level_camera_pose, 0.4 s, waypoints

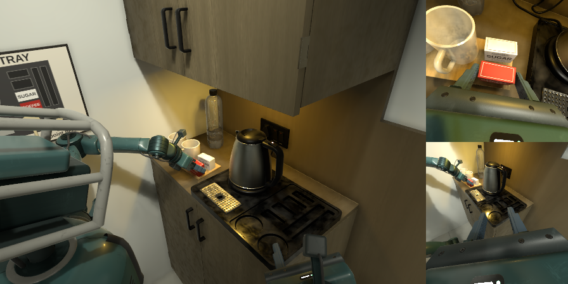R 122 390 310, 5 33 94, 95 -30 5, 46. L -96 589 863, 51 72 47, 67 1 -74, 77. Base. Camera 629, -2 49 87, 100 5 0
R530597328505533594595470505046 L476647466551572547567501426077 B500500500

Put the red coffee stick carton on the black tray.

L476647466551572547567501426073
